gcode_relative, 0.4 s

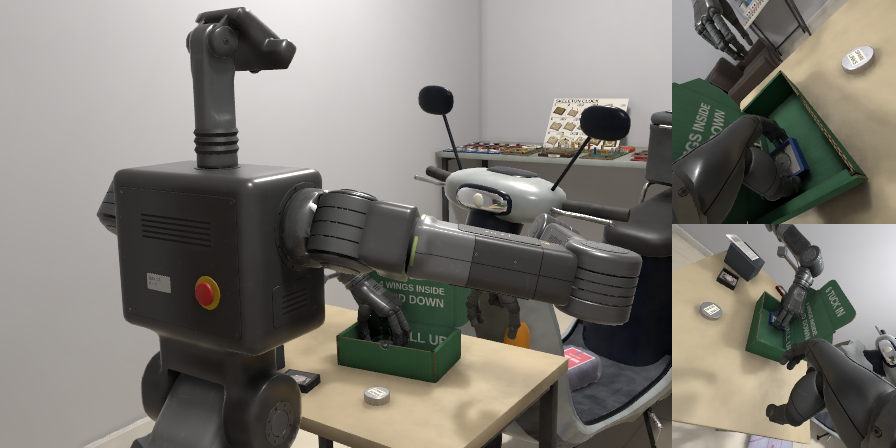R 443 -249 905, 11 6 -99, 24 97 9, 63, tips 14 7 124, 24 85 125, 6 85 125, -10 41 66, -21 39 59. L 468 14 811, 10 1 -99, -10 99 0, 51, tips 15 -13 124, 24 -79 125, 7 -79 125, -10 -43 56, -22 -42 50. Base. Camera -787 -795 1407, 79 58 -22, 58 -81 -4

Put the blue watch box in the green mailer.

T2 G91 G1 X2.8 Y0.5 Z-9.7 A0.0 B0.0 C0.0 S36.4
